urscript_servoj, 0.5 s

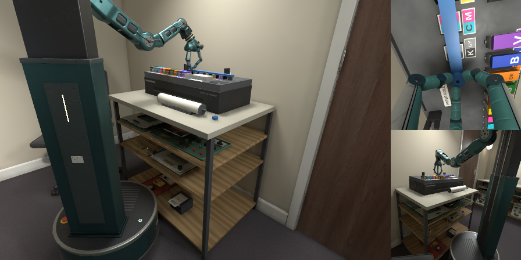R joints 46 49 69 -23 -84 -147, 459 -451 975, 0 0 -100, -12 99 0, 20, tips 0 -16 147, 19 11 149, -16 9 148. Torso joints 680. Base. Camera -897 -460 1107, 92 -1 -38, -1 -100 2
servoj([0.7986, 0.8549, 1.1973, -0.4011, -1.4677, -2.5715])
rq_move(220)
set_thumb([0.000, -0.016, 0.147])
set_index([0.019, 0.011, 0.149])
set_middle([-0.016, 0.009, 0.148])
set_torso([0.680])
set_base([0.000, 0.000, 0.0000])

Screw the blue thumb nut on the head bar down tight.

servoj([0.7589, 0.9326, 1.0326, -0.6254, -1.6118, -2.1533])
rq_move(245)
set_thumb([0.000, 0.001, 0.137])
set_index([-0.012, -0.006, 0.126])
set_middle([0.011, -0.007, 0.128])
